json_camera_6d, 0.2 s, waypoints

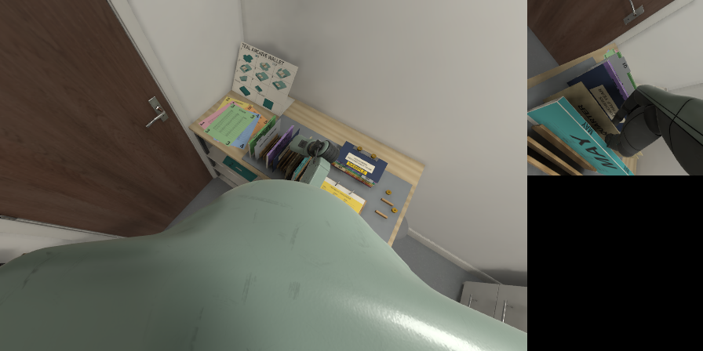R 187 -120 931, 26 7 96, -80 -54 26, 7, tips 20 37 148, 21 75 150, 8 52 89, -14 48 79. Base. Camera 1737, 0 -43 -90
{"arm": {"position": [0.187, -0.120, 0.931], "rotation": [-0.542, 0.836, 0.086, -0.798, -0.544, 0.260], "gripper": 0.007, "thumb": [0.020, 0.037, 0.148], "index": [0.021, 0.075, 0.150], "middle": [0.008, 0.052, 0.089], "ring": [-0.014, 0.048, 0.079]}, "base": [0.000, 0.000, 0.000]}

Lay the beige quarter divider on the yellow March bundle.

{"arm": {"position": [0.187, -0.120, 0.931], "rotation": [-0.540, 0.837, 0.090, -0.798, -0.544, 0.259], "gripper": 0.006, "thumb": [0.019, 0.039, 0.149], "index": [0.021, 0.074, 0.150], "middle": [0.008, 0.052, 0.089], "ring": [-0.014, 0.049, 0.079]}, "base": [0.000, 0.000, 0.000]}
